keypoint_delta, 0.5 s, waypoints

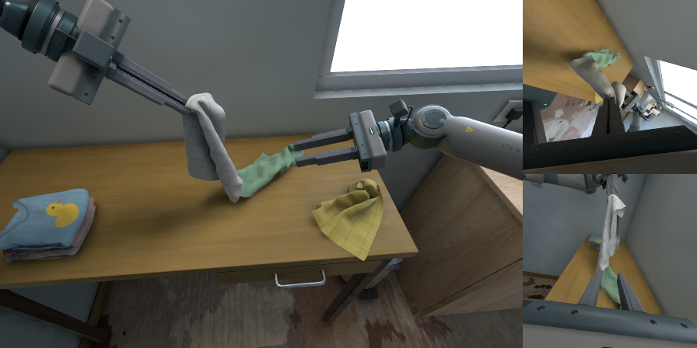R 88 405 415, -95 32 4, 0 -11 99, 35. L -133 251 374, 69 70 17, 41 -58 70, 2. Base. Head -5 49. Camera 1419, 0 75 66, 100 0 0

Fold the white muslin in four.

R431535530494447479487458470 L500500501501498502497503496 B500500500 E500500
